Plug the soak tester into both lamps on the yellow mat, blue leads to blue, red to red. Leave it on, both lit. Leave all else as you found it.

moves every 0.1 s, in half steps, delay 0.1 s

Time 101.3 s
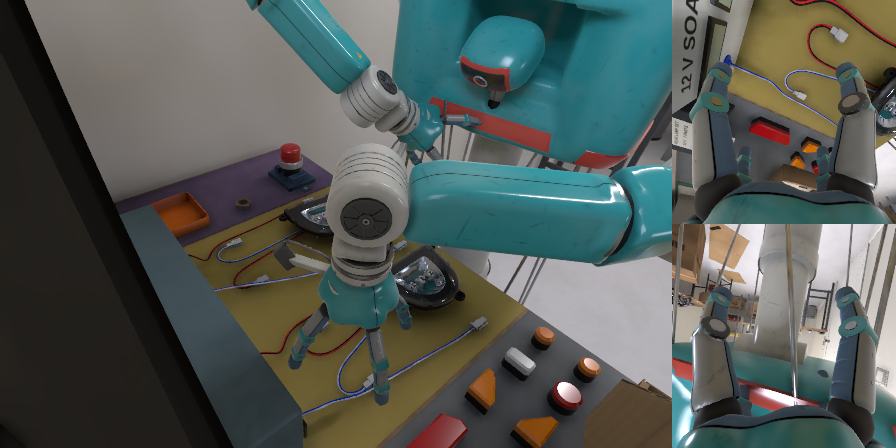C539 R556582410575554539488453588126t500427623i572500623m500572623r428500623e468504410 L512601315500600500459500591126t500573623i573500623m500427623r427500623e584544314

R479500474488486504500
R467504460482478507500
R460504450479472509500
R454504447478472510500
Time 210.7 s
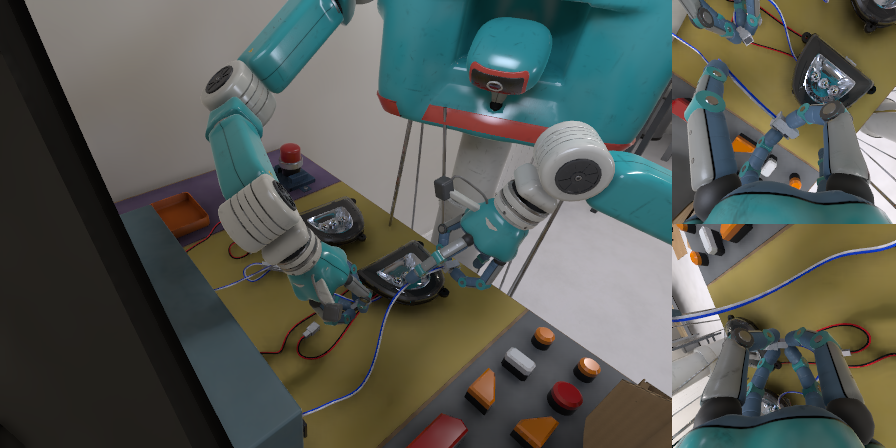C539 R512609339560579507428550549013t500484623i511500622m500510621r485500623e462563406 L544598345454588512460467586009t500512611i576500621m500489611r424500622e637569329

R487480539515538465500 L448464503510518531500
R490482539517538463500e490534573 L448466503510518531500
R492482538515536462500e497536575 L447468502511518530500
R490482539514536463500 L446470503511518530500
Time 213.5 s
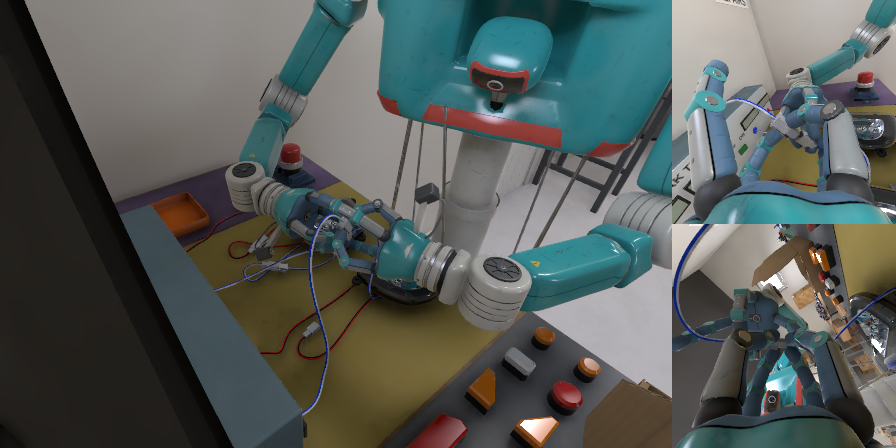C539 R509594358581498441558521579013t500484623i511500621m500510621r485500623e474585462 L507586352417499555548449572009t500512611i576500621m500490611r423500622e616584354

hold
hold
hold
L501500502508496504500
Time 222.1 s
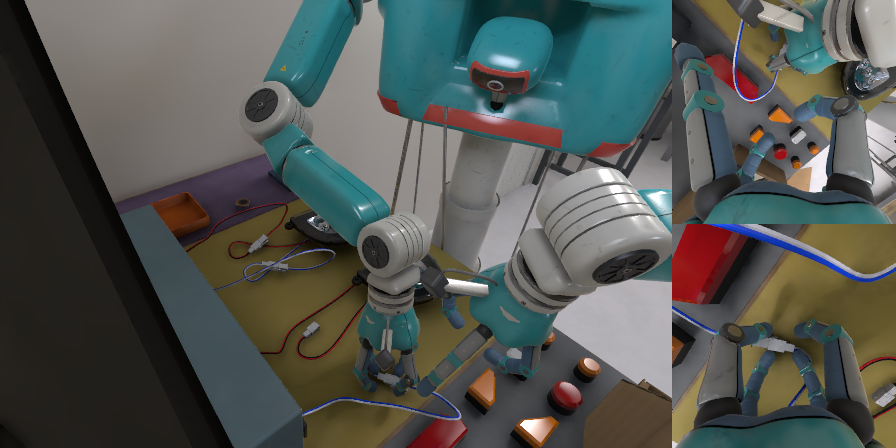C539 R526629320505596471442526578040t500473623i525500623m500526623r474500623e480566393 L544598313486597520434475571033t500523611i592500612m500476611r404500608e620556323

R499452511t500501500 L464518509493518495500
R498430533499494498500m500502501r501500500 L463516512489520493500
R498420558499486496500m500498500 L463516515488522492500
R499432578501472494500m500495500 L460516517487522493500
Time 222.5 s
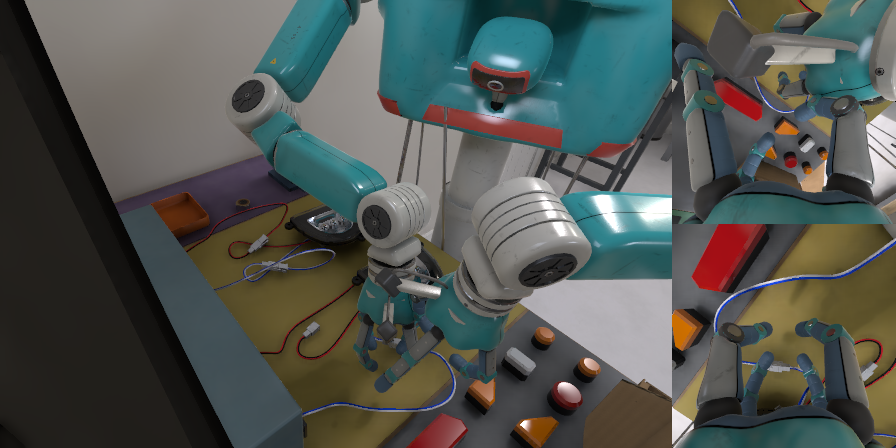C539 R525616328507596471439527575043t500474623i526500623m500531624r474500623e471563396 L536602315493599516445483582033t500522611i592500612m500476611r404500608e609552325

R504452584501458492500 L458518518487520493500
R508472583502450496500m500496500 L460518517487518493500
R513484577501446502500 L459516516486516496500
R516492567505448509500e482490510 L464516513489514499500
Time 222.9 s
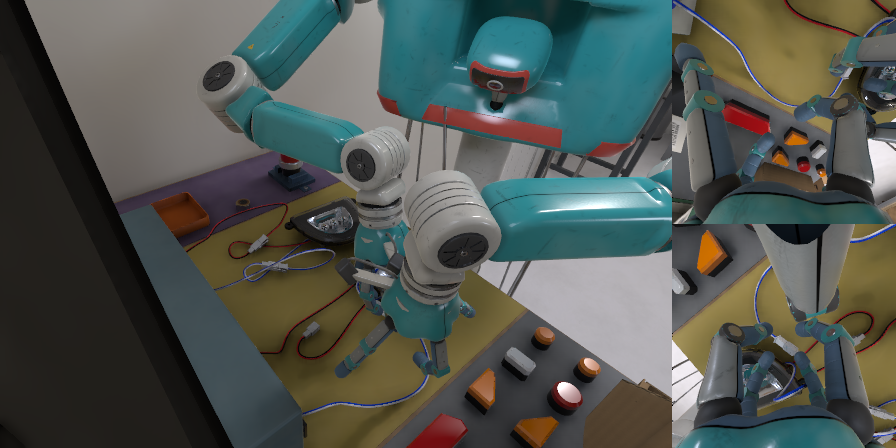C539 R527610345518595476417528549038t500475623i526500623m500526624r474500623e461559403 L527607318500600507456494590033t500523611i592500612m500476611r404500608e598549330

R518494560506450513500 L469514510490512500500
R520496556508450516500 L478510508492508499500
R519500555510452518500t500503500i496500500m500496500r503500500 L487506506494504499500
R520502553510452518500t500512500i488500500m500487500r511500500 L495502504497502500500
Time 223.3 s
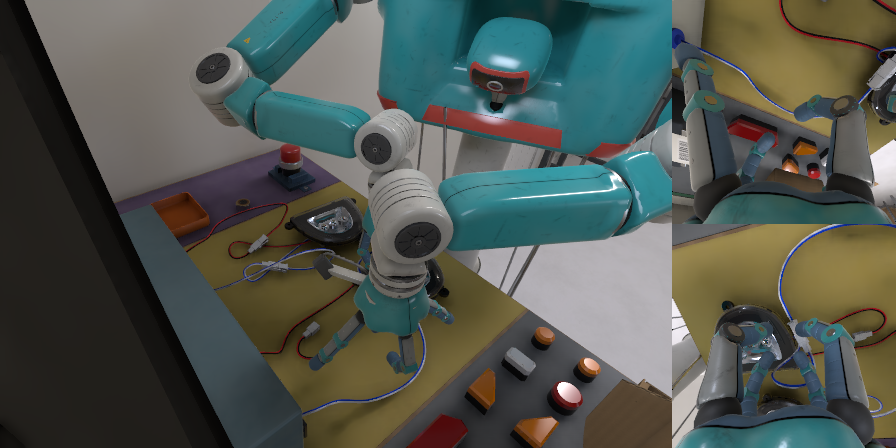C539 R530610358513598488402515516037t500475623i525500623m500525624r475500623e460556401 L522610319501600501462500593033t500523611i592500612m500476611r404500608e592548334

R522502552511454520500i488500500r511500500 L498498501
R518500547510458518500t500502499i495500498m500495498r503500499
R516500541509464514500t500506497i490500495m500490495r509500496 L501498502
R510500531508474509500t500501500i498500499m500498499r501500500
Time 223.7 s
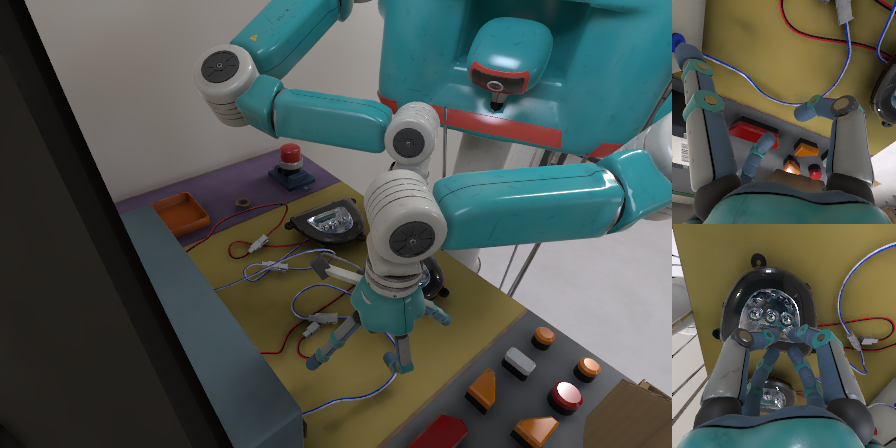C539 R534611368503600497401503485017t500484622i514500622m500514622r484500622e464554395 L521610319501600500463500593033t500523611i592500612m500476611r404500608e591548334

R506498521505482506500t500505499i494500498m500493498r506500498
R503498510t500506498i491500497m500491497r509500497
Rt500509496i488500494m500488494r512500494
R500498503500500500500m500490495
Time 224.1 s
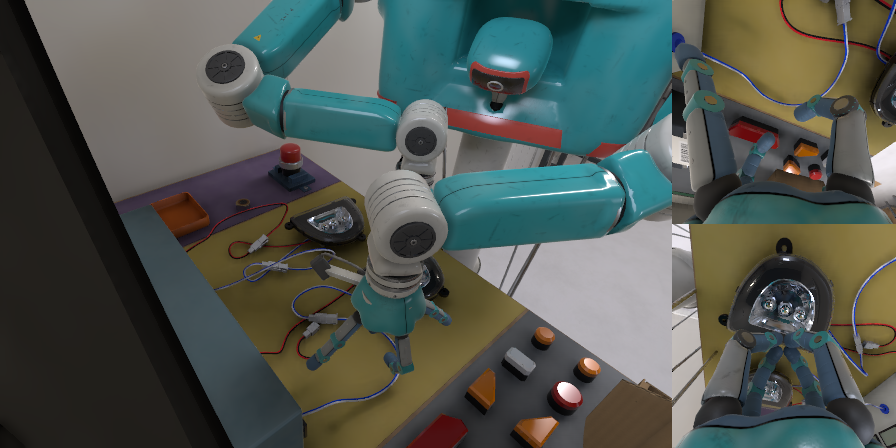C539 R534611371500600500403500477002t500491620i507500620m500507620r492500619e465554394 L522610319501600500463500593033t500523611i592500612m500476611r404500608e591548334

R501498502t500496502i505500503m500505503r495500503
Rt500495503i506500504m500507504r494500504
Rm500506503 B500500494
B500500484
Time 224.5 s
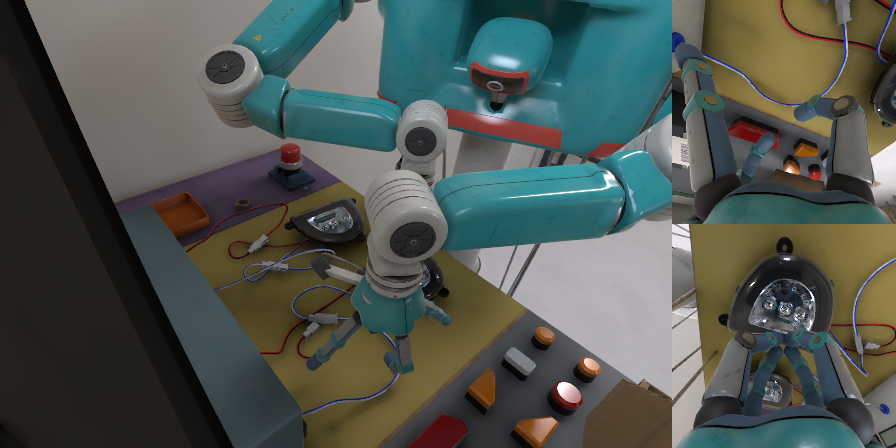C539 R534611371500600500403500477011t500488623i512500623m500512623r487500622e465554394 L521610319501600500463500593033t500523611i592500612m500476611r404500608e591548334

B500500469
L499496506 B500499457
L498496504 B500498448
R498498501 B500496439
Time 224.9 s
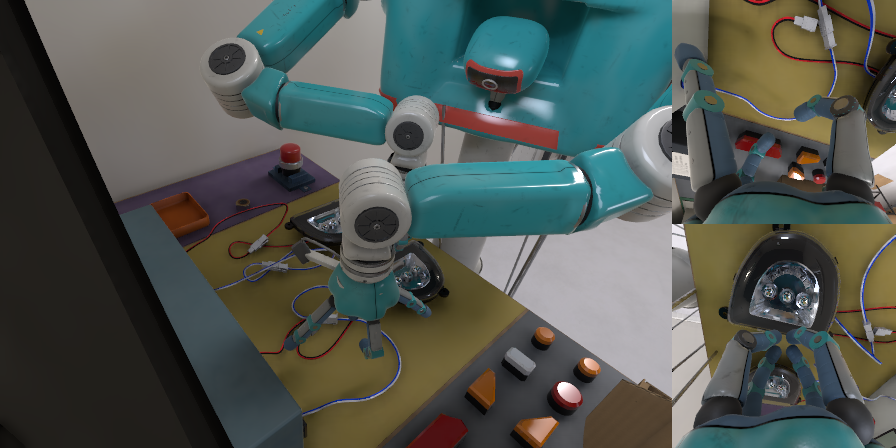C539 R530611376500600499401500489012t500487623i513500623m500513623r487500623e464554407 L511610327501600500474500597033t500523611i592500612m500476611r404500608e582548333

L497498500500502500500 B500495432
B500493428
B500490427
B500487428
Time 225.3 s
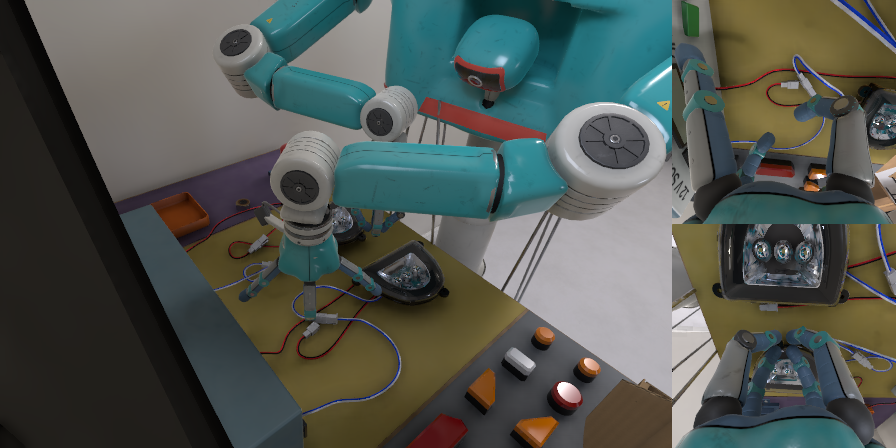C539 R522611387500600499401500511013t500487623i513500623m500513623r487500623e464554430 L493609342501600500496500600033t500523611i592500612m500476611r404500608e563547333

B500485431
R498498501 B499482439
B498480447
B498477451
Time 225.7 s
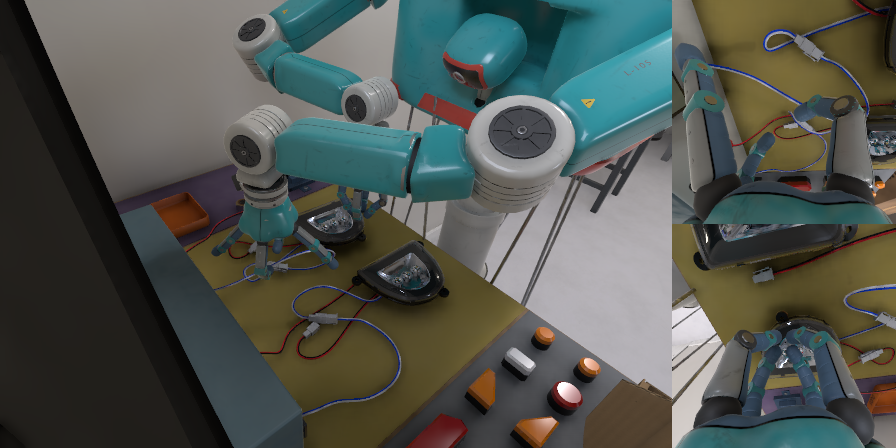C539 R516611396500600499404500529013t500487623i513500623m500513623r487500623e468553451 L479610358501600500515500599033t500523611i592500612m500476611r404500608e547547336

B499476456
B499474467
B500472480
L503498497
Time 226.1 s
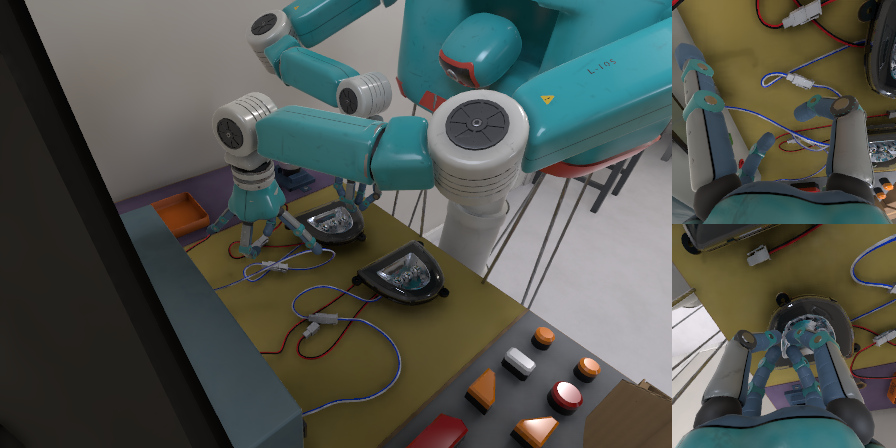C539 R515611401500600499408500538013t500487623i513500623m500513623r487500623e472553460 L474610367501600500525500597033t500523611i592500612m500476611r404500608e540548338

hold
R503498500
R502498499 L502496499500498500500
hold
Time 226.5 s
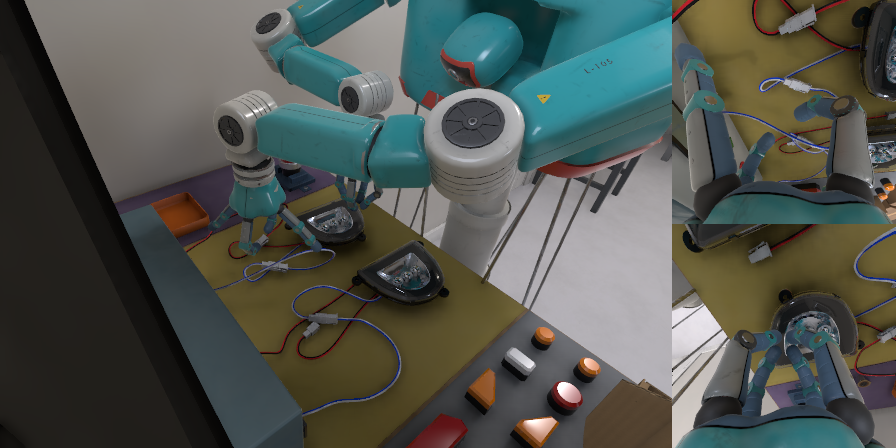C539 R516611402500600499408500539013t500487623i513500623m500513623r487500623e473554461 L475610368501600500525500597033t500523611i592500612m500476611r404500608e540548339

hold
hold
hold
hold
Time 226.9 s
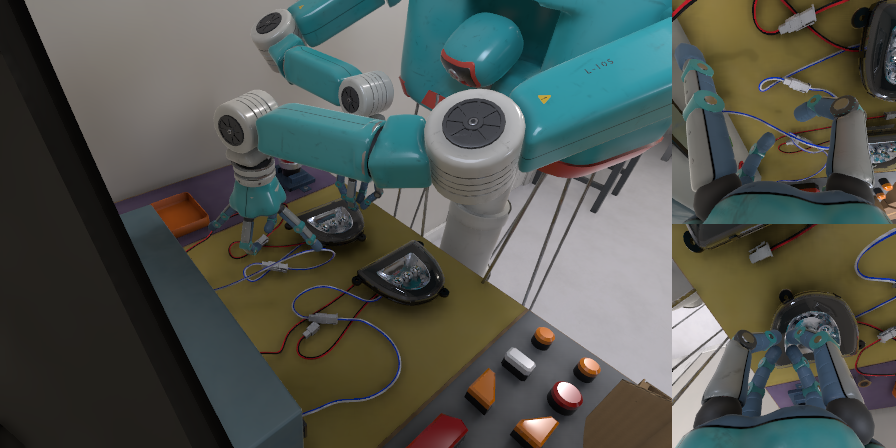C539 R516611402500600499408500539013t500487623i513500623m500513623r487500623e474553461 L475610368501600500525500597033t500523611i592500612m500476611r404500608e540548339

hold
R508496488501492502500 L518496478503492497500 B500500500
R516496472503482503500 L536498453503484495500
R527498454504476505500 L560496428503476497500
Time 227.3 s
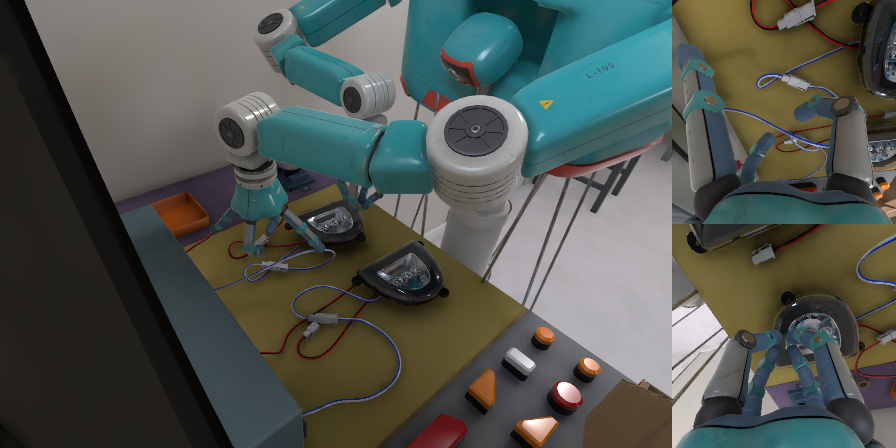C539 R518611401499600500406499535013t500487623i513500623m500513623r487500623e476553459 L479609366503600501521498598033t500523611i592500612m500476611r404500608e543549334

R529498435504470502500 L570500396502468499500
R525498436502470499500 L570500396500470500500e574532398
R526498453497474497500 L563496423497476503500e566526426
R520498474497482497500 L545494453495482504500
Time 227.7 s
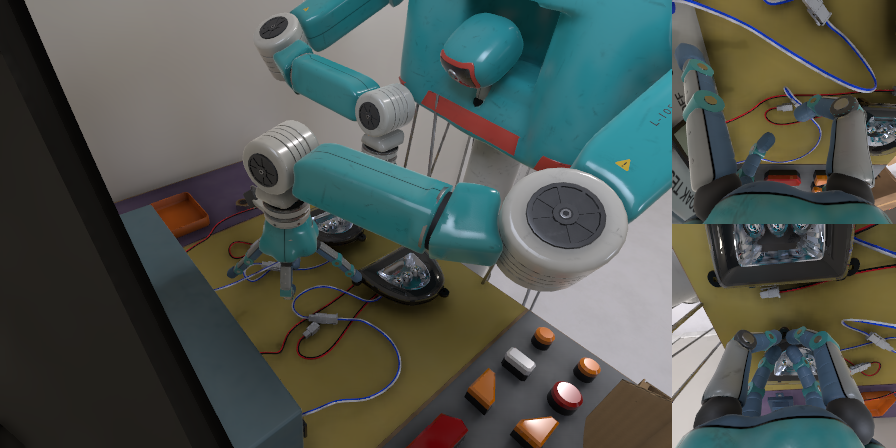C539 R523611387499600501401499513013t500487623i513500623m500513623r487500623e479552443 L493610343501600502498498600033t500523611i592500612m500476611r404500608e558556312

R510498484497488497500 L526496471497488503500
L509498482498494501500
R500498497
R501496502498500501500
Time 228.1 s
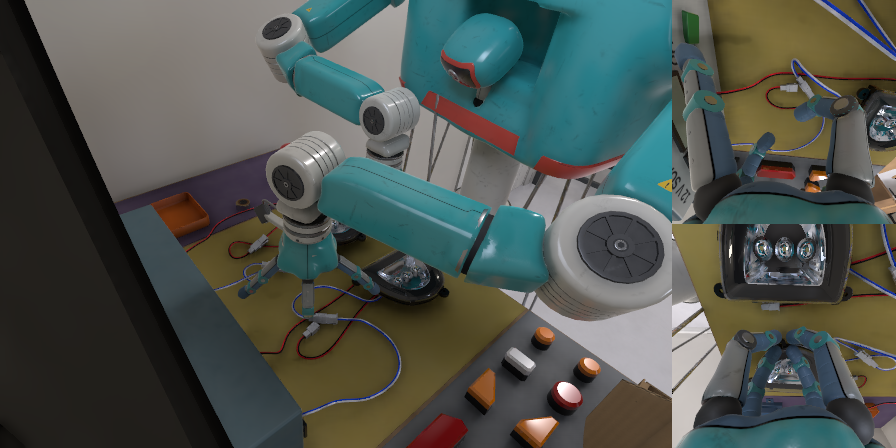C539 R524611385500600500400500507013t500487623i513500623m500513623r487500623e479552441 L496610339500600500492500600033t500523611i592500612m500476611r404500608e562557308

hold
hold
hold
L498498501
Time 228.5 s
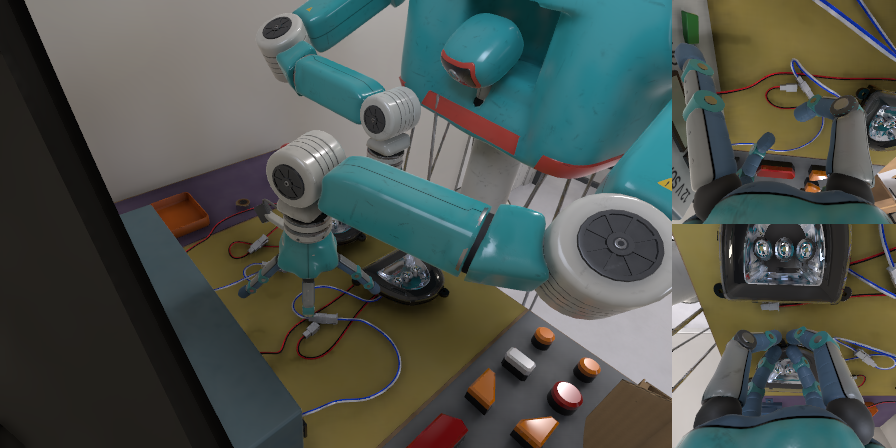C539 R524611385500600500400500507013t500487623i513500623m500513623r487500623e479552441 L496610339500600500492500600033t500523611i592500612m500476611r404500608e562557308

hold
hold
hold
R500518503
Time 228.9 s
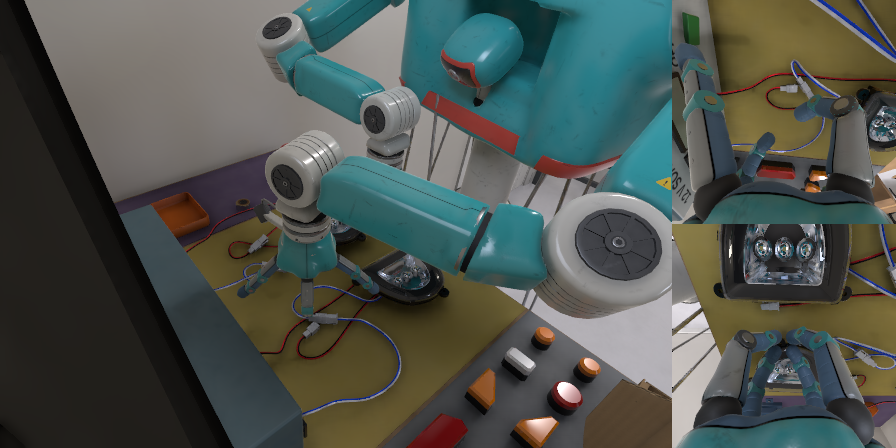C539 R524611385500600500400500507013t500487623i513500623m500513623r487500623e479552441 L496610339500600500492500600033t500523611i592500612m500476611r404500608e561557308

R499538506
R499552506 L501498502
R500558503500500500500
R503552497
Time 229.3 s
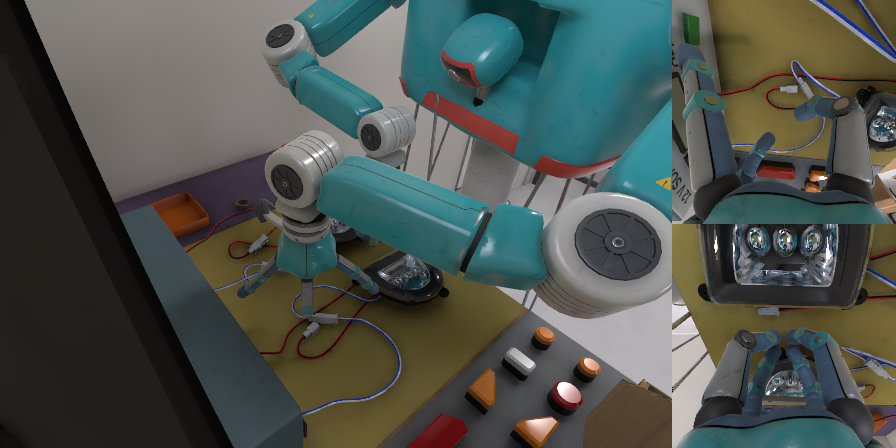C539 R523622385500600500400500507013t500487623i513500623m500513623r487500623e481556443 L496610339500600500492500600033t500523611i592500612m500476611r404500608e561557308

R509538492
R517518486
R525504480
R527498476i501500500
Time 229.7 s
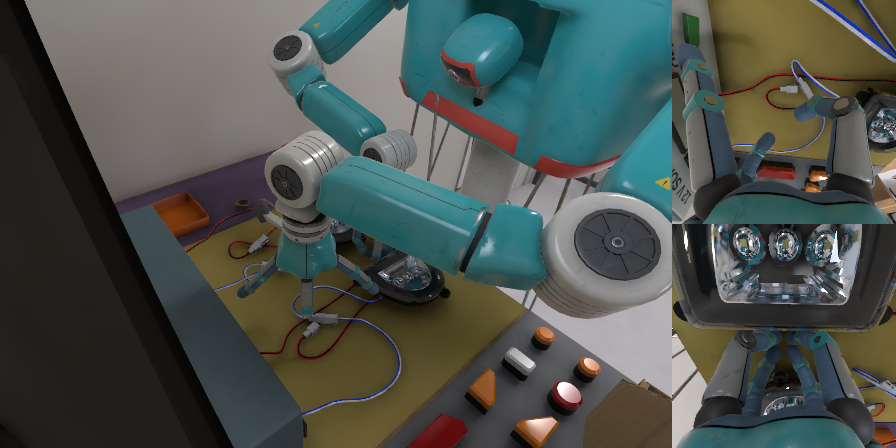C539 R526627382500600500400500508013t500487623i512500623m500513623r487500623e485559440 L496610339500600500492500600033t500523611i592500612m500476611r404500608e561557308

R527498476
R527496476i502500500
R525496477i503500501
R519496482
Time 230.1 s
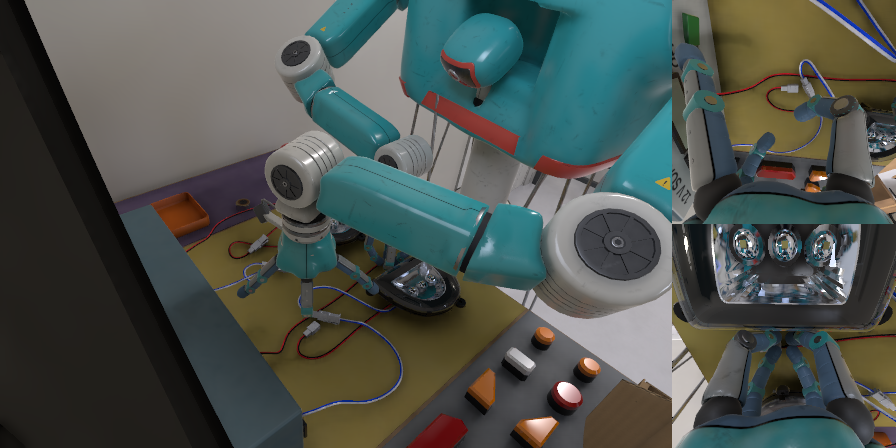C539 R532627377500600500400500508013t500487623i512500623m500513623r487500623e490560434 L496610339500600500492500600033t500523611i592500612m500476611r404500608e561557308

R512490490i503500501
R501476507500502500500e497498505
R494464521500504500500e484496518
R490466523500516500500i500500501
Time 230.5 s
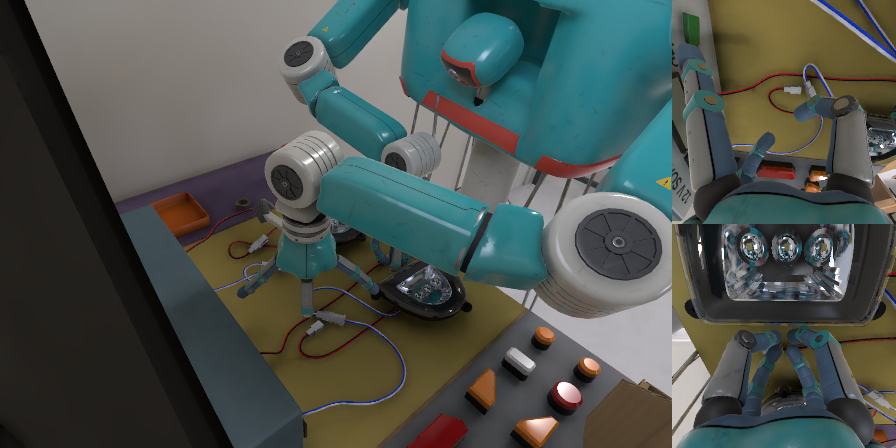C539 R532623378500600500400500509013t500487623i514500623m500513623r487500623e489559435 L496610339500600500492500600033t500523611i592500612m500476611r404500608e561556308

R492472519500528500500i499500500
R497478513500534500500
R499482511501536502500
R499484511501538502500
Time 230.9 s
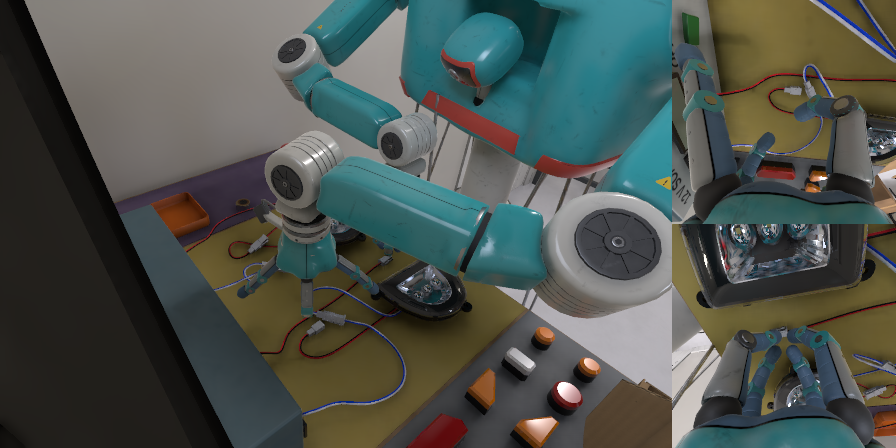C539 R531618381500600500405500532013t500487623i514500624m500513623r487500623e487560438 L496610339500600500492500600033t500523611i592500612m500476611r404500608e561557308

R499482511500538500500
R499482511500536500500
R499482508500538500500
R500484510500538500500
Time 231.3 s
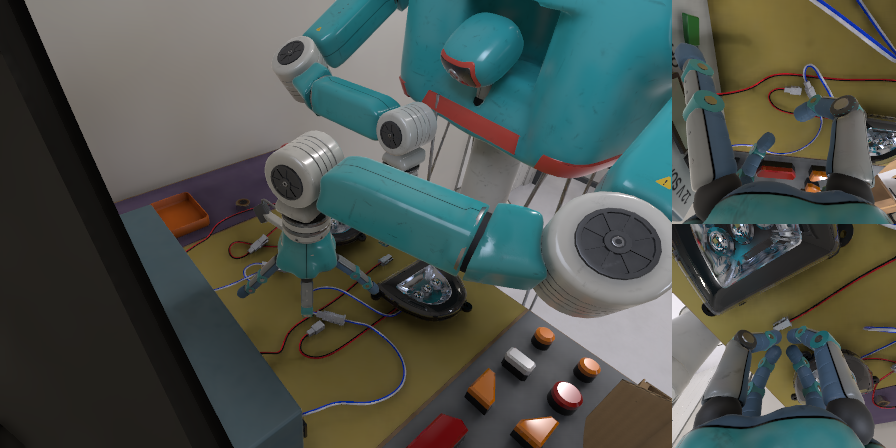C539 R530615383500600500418500557013t500487623i514500624m500513623r487500623e487561441 L496610339500600500492500600033t500523611i592500612m500476611r404500608e561557308

R500484510500536500500
R499486508500530500500
R499488508500524500500
R501492504500514500500
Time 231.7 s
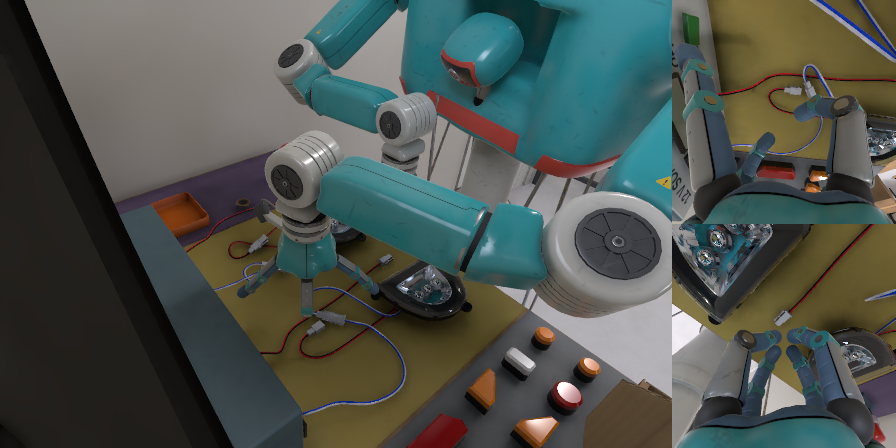C539 R530612385500600500434500575013t500487623i514500624m500513623r487500623e487563443 L496610339500600500492500600033t500523611i592500612m500476611r404500608e561557308

R501496502
hold
hold
Lt500502502i503500497m500498502r501500501
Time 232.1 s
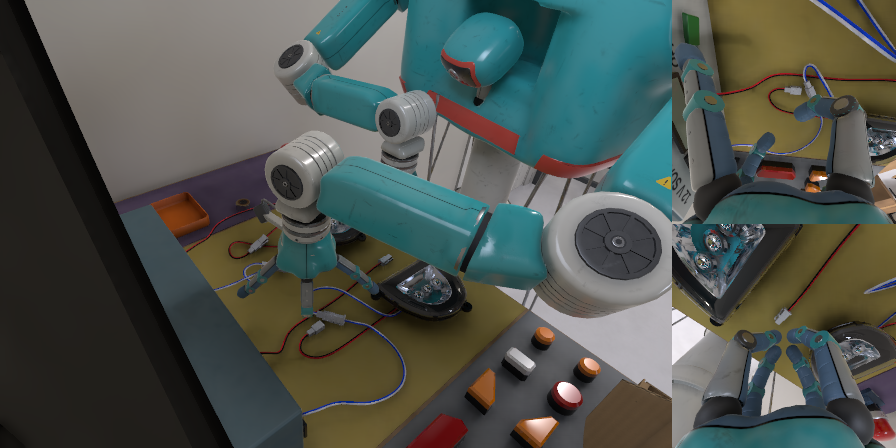C539 R530612385500600500435500576013t500487623i514500624m500513623r487500623e487563443 L496610339500600500492500600033t500523611i592500612m500476611r404500608e561557308

Lt500512509i498500502m500488510r506500506
Lt500527513i489500507m500470514r515500510
Lt500542510i483500510m500460511r520500513
Li484500508m500464503r518500510
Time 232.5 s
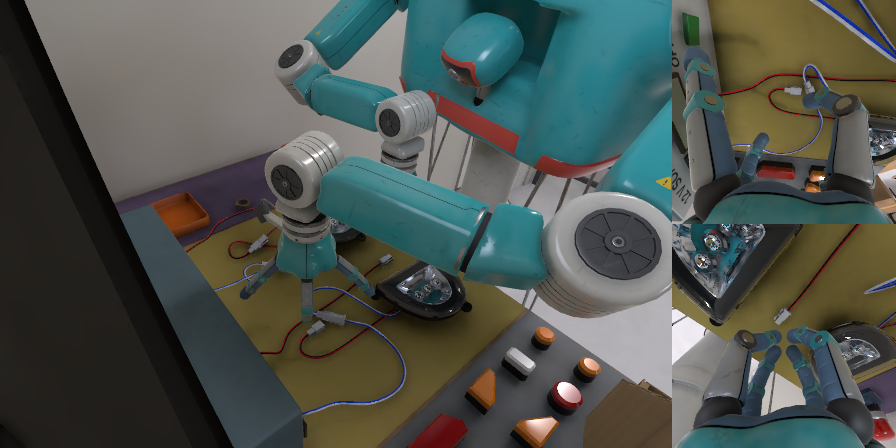C539 R530612385500600500435500576013t500487623i514500624m500513623r487500623e487563443 L496610339500600500492500600085t500549625i583500618m500451625r416500617e561557308

Lt500523499m500477498
Lt500511498i495500502
hold
Lt500502499
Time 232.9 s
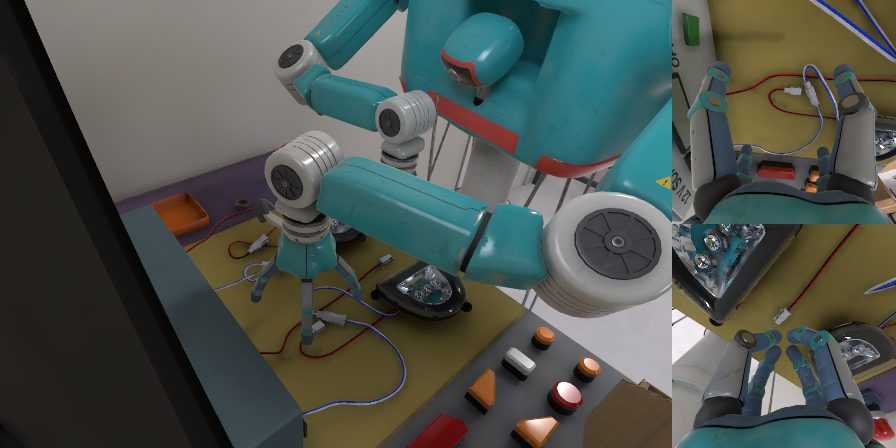C539 R530612385500600500435500576013t500487623i514500624m500513623r487500623e487563443 L496610339500600500492500600126t500573624i573500623m500428623r427500623e561557308

Rt500497501i504500501m500503501r496500502
Rt500483505i522500505m500518505r477500506
Rt500463506i553500502m500535506r446500502
Rt500451501i568500491m500551500r432500490
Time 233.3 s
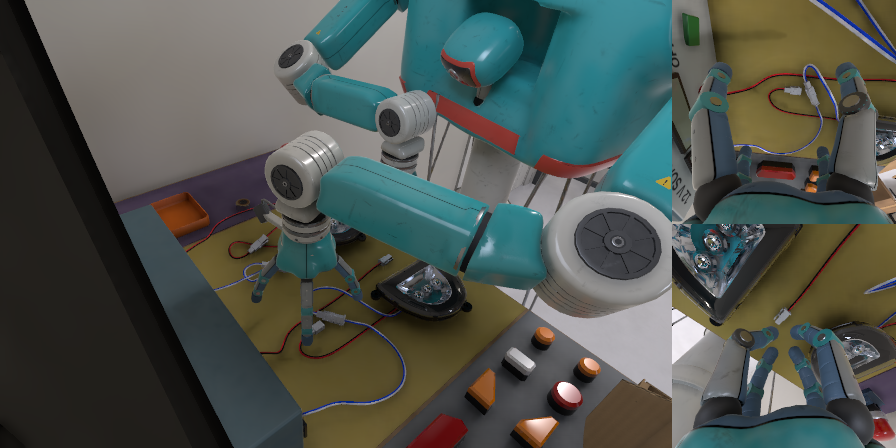C539 R530612385500600500435500576044t500470628i534500629m500528628r466500629e487563443 L496610339500600500492500600126t500573623i573500623m500428623r427500623e561557308

Rt500458495i561500481m500540497r444500484
Rt500477495m500529494
Rt500488496i517500488
Ri507500494m500508497r489500492
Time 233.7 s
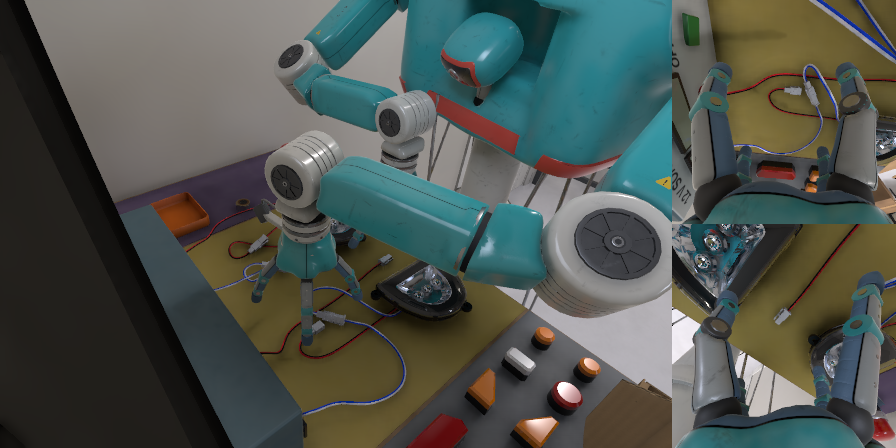C539 R530612385500600500435500576126t500430624i593500612m500569625r412500615e487563443 L496610339500600500492500600126t500573623i573500623m500428623r427500623e561557308

Rt500496499i504500497
Rt500510500m500493499 Lt500491500i491500500m500508500r509500500
Rt500512500m500489500 Lt500488500i488500500m500512500r513500500
Rt500511499m500489499 Lt500489500i489500500m500511500r512500500
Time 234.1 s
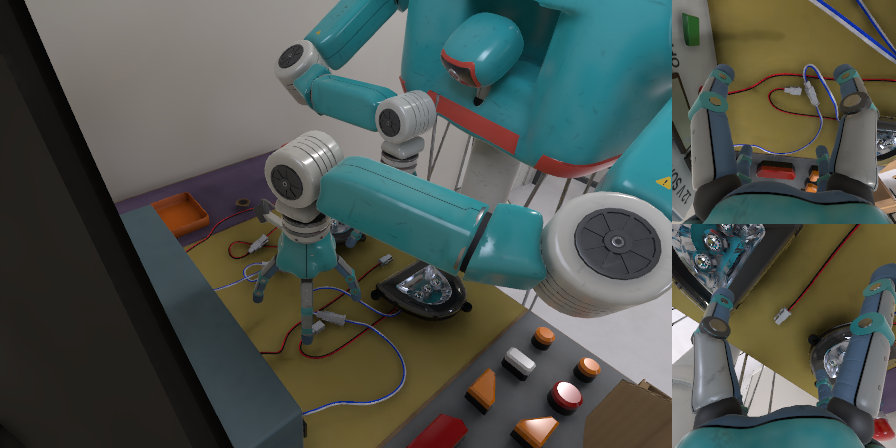C539 R530612385500600500435500576117t500436624i596500609m500565624r404500609e487563443 L496610339500600500492500600117t500565624i565500624m500435624r435500624e561557308

Rt500508499m500490499 Lt500492499i489500499m500510499r511500499
Rt500507500m500489500 Lt500494500i489500500m500510500r511500500
Rt500506500m500488500 Lt500495500i488500500m500511500r512500500
Rt500505500m500487500 Lt500494500i488500500m500511500r512500500
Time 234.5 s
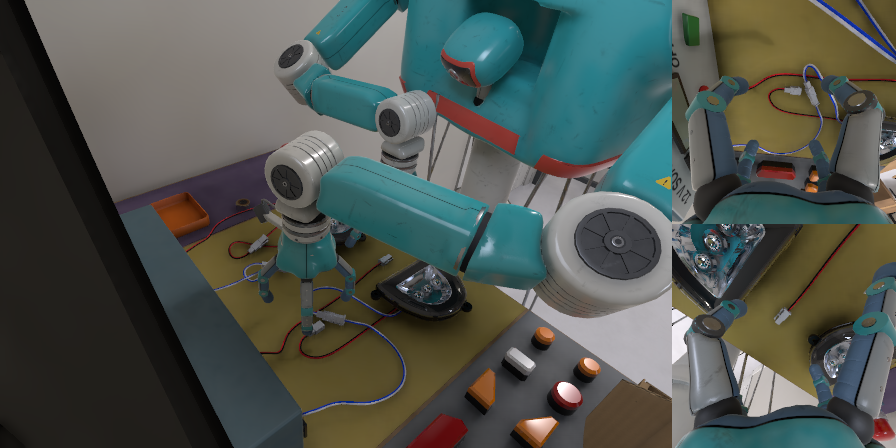C539 R530612385500600500435500576094t500445623i596500609m500552623r404500609e487563443 L496610339500600500492500600095t500556623i552500623m500447623r448500623e561557308

Rt500506500m500488498 Lt500493500i488500500m500511500r512500500
Rt500507500m500488494 Lt500492500i488500500m500511500r512500500
Rt500508500m500488491 Lt500492500i488500500m500512500r512500500
Rt500508499m500488490 Lt500491500i488500500m500512500r512500500
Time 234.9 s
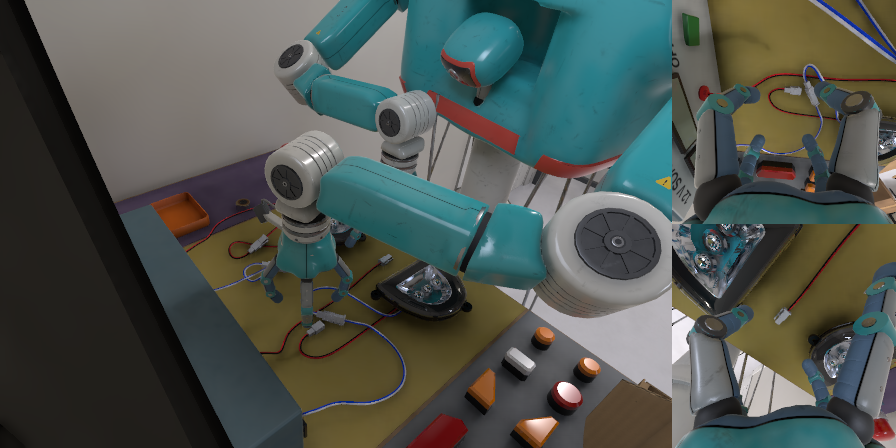C539 R530612385500600500435500576071t500453623i596500608m500537618r404500609e487563443 L496610339500600500492500600074t500547623i538500623m500460624r462500623e561557308

Rt500508496m500489493 Lt500491500i488500500m500512500r512500500
Rt500509494m500489497 Lt500488500i495500500m500508500r505500500
Rt500511491m500491499 Lt500488500i495500500m500506500r505500500
Rt500512491 Lt500488500i497500500m500504500r503500500
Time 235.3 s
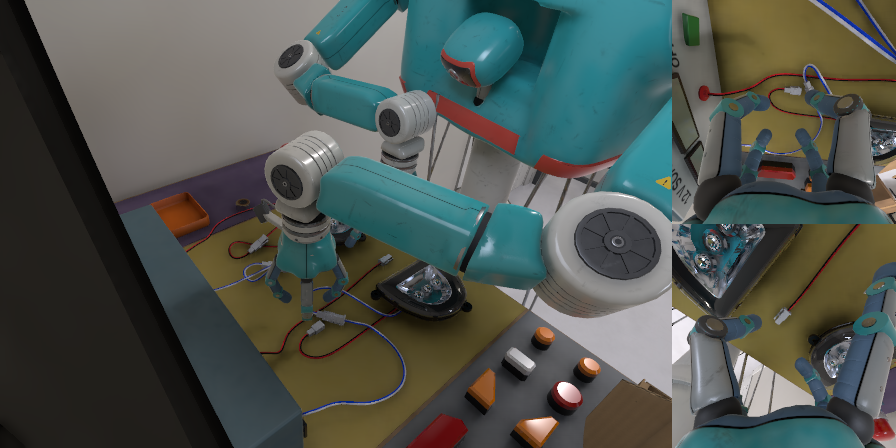C539 R530612385500600500435500576046t500464617i596500608m500524612r404500609e487563443 L496610339500600500492500600049t500534623i529500623m500471624r471500623e561557308

Rt500510494 Lt500497499i492500498m500508498r508500498
Rt500507497m500499500 Lt500489496i480500492m500520492r520500492
Rt500505499 Lt500496499i496500499m500505499r504500499
Rt500505500 Lt500490498i491500497m500509497r508500497
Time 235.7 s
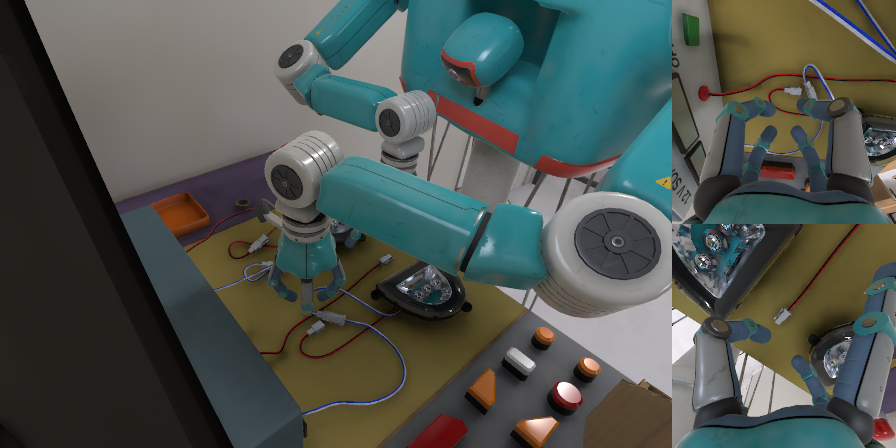C539 R530612385500600500435500576033t500475611i596500608m500521611r404500609e487563443 L496610339500600500492500600026t500523621i516500619m500485619r485500619e561557308

Rt500497501i499500500m500497499 Lt500503502i507500503m500492503r492500503
Rt500502500i500500499m500500499 Lt500503502i509500503m500491503r491500503
Ri501500500m500501500
Ri501500500m500501500
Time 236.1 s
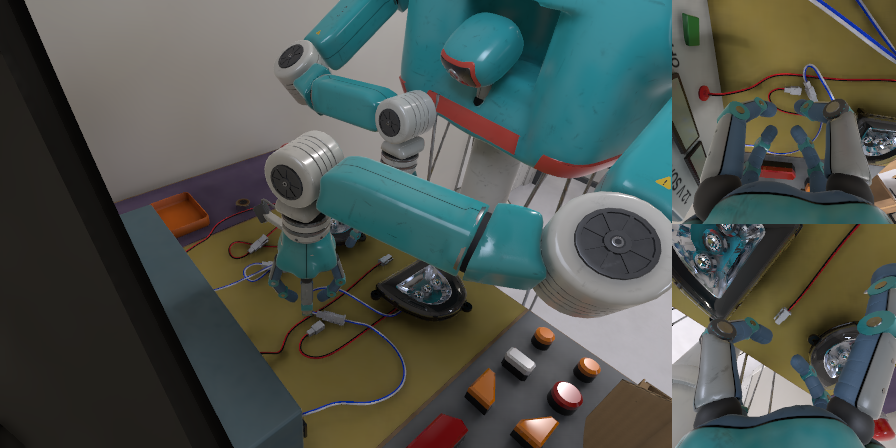C539 R530612385500600500435500576030t500477611i596500608m500520611r404500609e487563443 L496610339500600500492500600035t500525623i523500623m500477623r477500622e561557308

hold
hold
hold
hold
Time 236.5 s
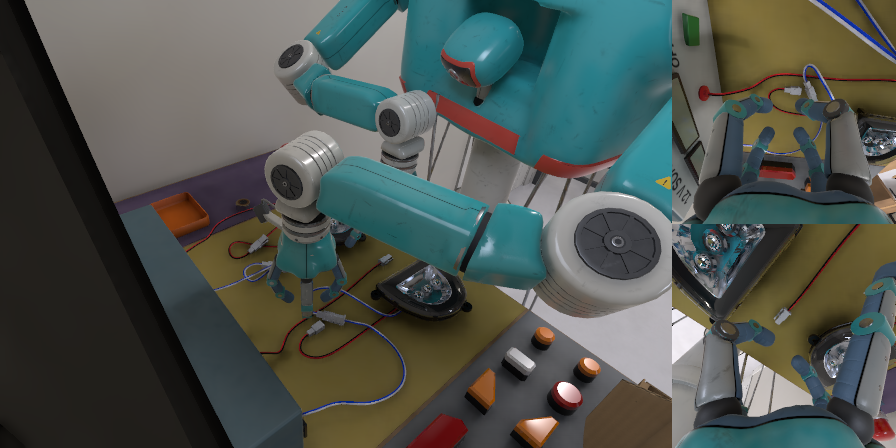C539 R530612385500600500435500576029t500478611i596500609m500521611r404500609e487563443 L496610339500600500492500600037t500526623i526500623m500475623r475500623e561557308

L503496500
hold
hold
hold
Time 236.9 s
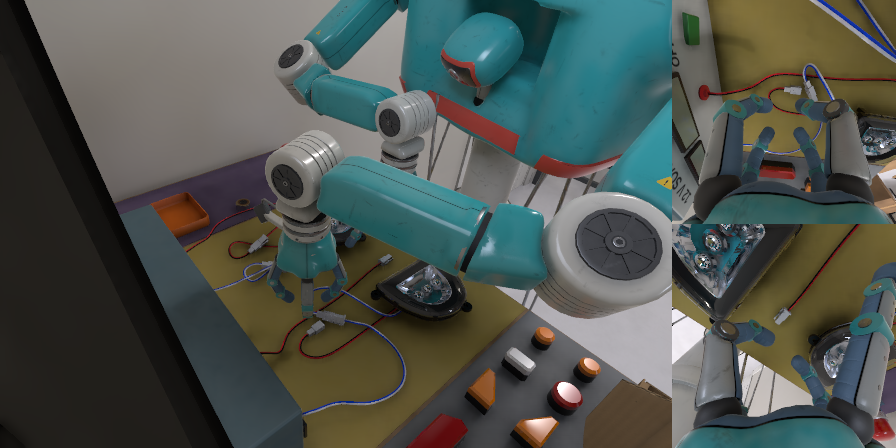C539 R530612385500600500435500576029t500478611i596500609m500521611r404500609e487563443 L496610339500600500492500600037t500526623i526500623m500475623r475500623e561557308

R501518502500496500500t500501499m500498499 L496512498500508500500t500498499i497500499m500503499r502500499
R500538503501492502500t500503498i499500501m500495498r501500501 L493530495500516500500t500492497i489500496m500511496r510500496
R500554503501492502500t500501500i500500499m500499500r500500499 L492548494500518500500t500497499i497500499m500504499r503500499
R501562502500492500500t500503499i499500501m500496498r501500501e516524513 L492558494500516500500t500493497i490500496m500511495r511500496
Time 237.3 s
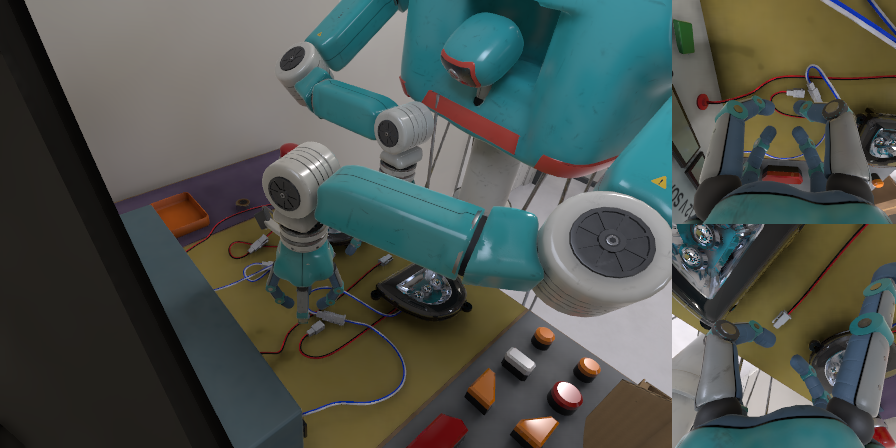C539 R530619385500600501432499573025t500480610i595500609m500518610r405500609e488565444 L495616338500600500501500600026t500521621i519500621m500481621r480500621e561557309

R501560502t500500501i501500499m500500501r499500499 L497560497498510501500t500501501i501500501m500499501r499500501
R503550503m500502501 L503556503t500496499i494500498m500506498r506500498
R503536500498500501500 L508542506t500502502i502500502m500497502r497500502
R504526499m500502501 L513528510t500503502i505500503m500494503r495500503
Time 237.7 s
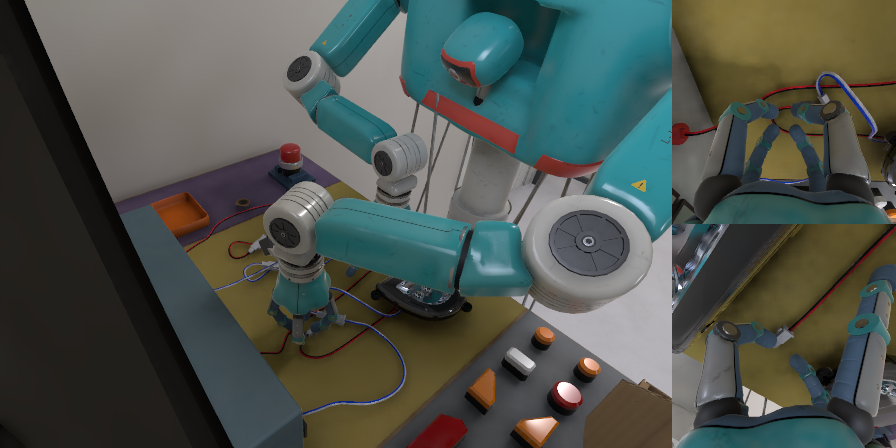C539 R530631385500600500430500572025t500481611i595500610m500518610r405500610e491569446 L495628338500600500506500600021t500518621i516500620m500485620r483500620e561561313

R502520499 L514516511
R503514500 L512510511
L508508506
L504506502i501500500m500499500
